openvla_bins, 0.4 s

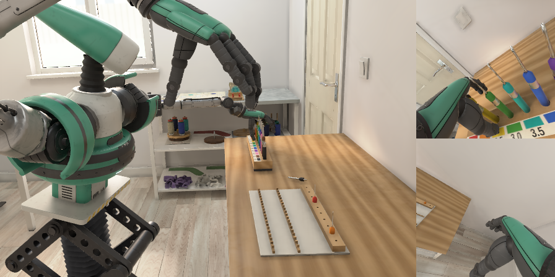R 2 -57 510, 6 96 28, 97 1 -24, 96, tips 15 -12 123, 21 106 124, 4 106 125, -13 107 122, -28 104 102. L 246 -21 1642, 35 88 31, -92 38 -3, 79, tips 15 0 124, 23 -93 126, 6 -94 125, -10 -41 66, -21 -39 59. Base. Camera 522, -5 -96 -28

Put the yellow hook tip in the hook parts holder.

128 128 128 128 128 128 255 128 128 128 128 128 128 128 128 128 128 128 128 128 128 128 128 126 126 128 128 128 209 128 128 128 128 128 128 128 128 128 128 128 128 128 128 128 128 128 128
